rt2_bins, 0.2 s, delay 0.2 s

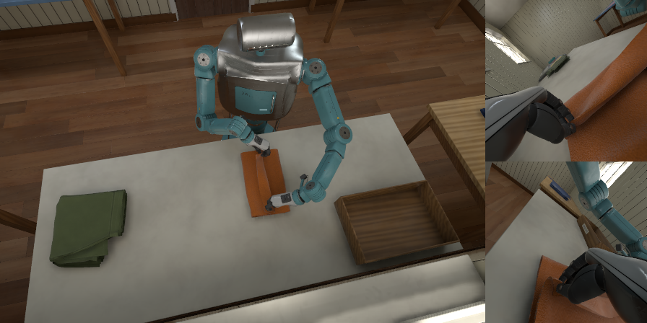R 394 70 58, 1 7 -100, 15 99 7, 0, tips 17 42 123, 21 58 125, 5 56 124. L 643 157 39, 7 -20 -98, -32 92 -21, 2, tips 16 -40 123, 22 -57 125, 4 -57 124. Base. Camera 1031 51 1208, -45 -5 -89, -16 99 3

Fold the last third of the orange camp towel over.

0 128 128 128 128 128 128 255 128 128 128 128 128 128 128 128 128 128 127 128 144 134 128 200 128 128 128 128 127 128 128 127 128 128 128 128
